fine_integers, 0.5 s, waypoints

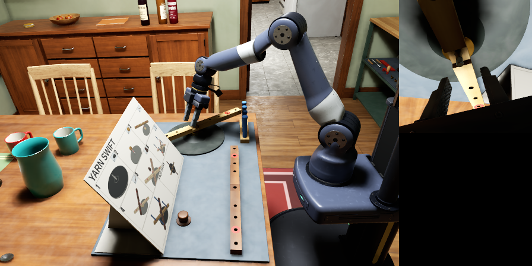R 545 -214 99, 34 22 -91, -54 84 0, 46. Base. Camera 470 852 721, 3 -84 -54, -100 0 -6
54481,-21421,9923,-7734,26217,1675,4555,0,0,0

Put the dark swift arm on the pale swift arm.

52805,-20004,11912,-8933,25902,1941,4556,-74,13,-9
